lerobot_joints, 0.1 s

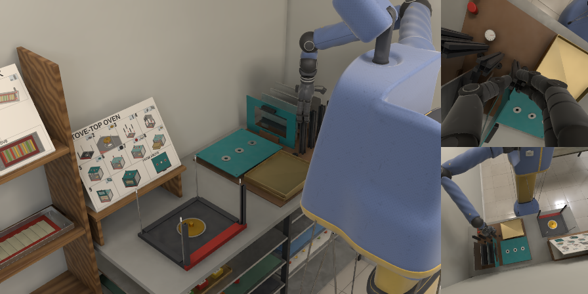R joints 100 68 -121 100 -68 -1 7, 670 -577 199, 0 0 -100, -41 91 0, 10, tips 0 -17 175, 15 12 176, -15 20 178. Torso joints 897. Base. Camera -581 1253 1440, 59 -60 -54, -72 -69 -2
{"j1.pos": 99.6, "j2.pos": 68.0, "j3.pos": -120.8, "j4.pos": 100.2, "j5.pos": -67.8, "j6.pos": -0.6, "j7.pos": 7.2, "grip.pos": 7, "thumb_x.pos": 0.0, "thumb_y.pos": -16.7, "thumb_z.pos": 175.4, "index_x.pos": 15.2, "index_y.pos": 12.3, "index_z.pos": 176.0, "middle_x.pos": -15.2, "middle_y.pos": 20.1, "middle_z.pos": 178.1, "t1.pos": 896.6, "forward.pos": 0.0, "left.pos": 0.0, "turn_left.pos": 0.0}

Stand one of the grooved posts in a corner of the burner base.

{"j1.pos": 100.1, "j2.pos": 68.1, "j3.pos": -120.6, "j4.pos": 100.5, "j5.pos": -68.5, "j6.pos": -0.6, "j7.pos": 7.4, "grip.pos": 0, "thumb_x.pos": 0.0, "thumb_y.pos": 10.8, "thumb_z.pos": 160.4, "index_x.pos": 15.2, "index_y.pos": -4.2, "index_z.pos": 168.8, "middle_x.pos": -15.2, "middle_y.pos": -7.9, "middle_z.pos": 166.2, "t1.pos": 896.7, "forward.pos": 0.0, "left.pos": 0.0, "turn_left.pos": 0.0}
